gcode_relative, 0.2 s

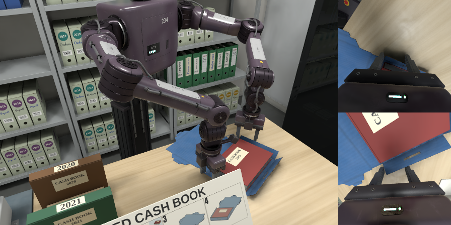R 491 -137 21, 0 0 -100, 93 -36 -1, 60. L 489 145 20, -1 0 -100, 93 37 -1, 60. Base. Camera 821 -669 693, -58 61 -54, 74 68 -3

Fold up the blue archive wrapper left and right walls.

T1 G91 G1 X24.7 Y0.1 Z0.5 A0.0 B0.0 C0.0 S59.5
T2 G91 G1 X25.4 Y-0.4 Z0.3 A0.0 B0.0 C0.0 S59.5
